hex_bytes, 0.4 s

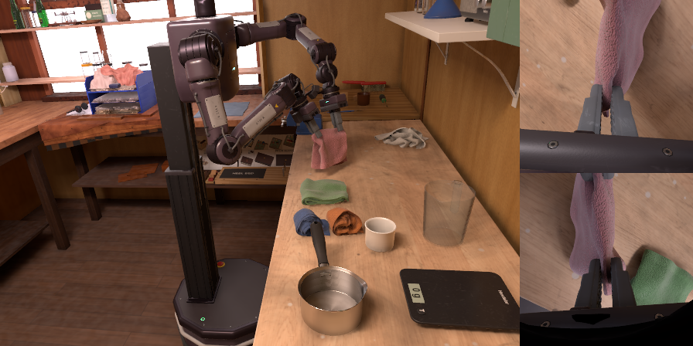R 176 476 1347, 45 88 -10, 45 -33 -83, 9. L 264 474 1396, 17 94 -30, -45 34 83, 8. Base. Camera 1514, -3 42 91, 100 7 0

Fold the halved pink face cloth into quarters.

8149008657B98B652EF537E67E780D92F70757CF69800800800
